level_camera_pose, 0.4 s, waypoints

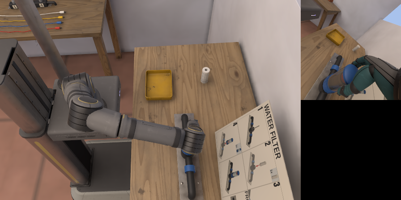R 91 877 418, 0 100 -1, 26 1 96, 61, tips 13 2 105, 18 76 105, 3 76 105. Base. Camera 1053, -5 83 55, 100 6 0
R523719354500600499526501596061t500500500i500500500m500500500 B500500500

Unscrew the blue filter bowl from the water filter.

R523719355500600500596500527061
